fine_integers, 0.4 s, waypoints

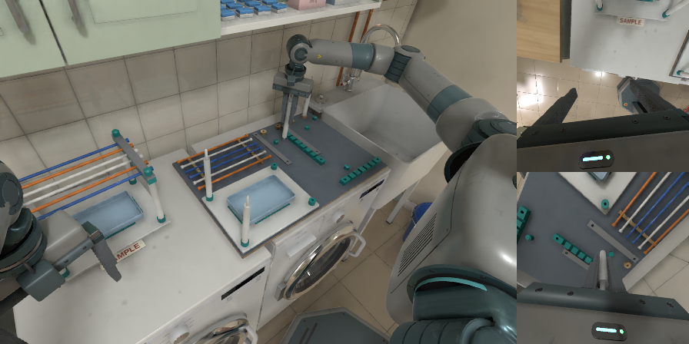R 621 -389 150, 0 -1 -100, 98 21 0, 17. L 532 434 265, 0 0 -100, 0 -100 0, 128. Base. Camera 232 421 736, 37 -61 -70, -81 -58 7
62122,-38858,15035,19691,24417,-89,1715,53241,43434,26475,31402,21,-40,12800,0,0,0

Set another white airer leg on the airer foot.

59717,-31987,15035,9125,30121,-72,1229,53248,43436,26469,31404,25,-18,12800,-7,-11,1
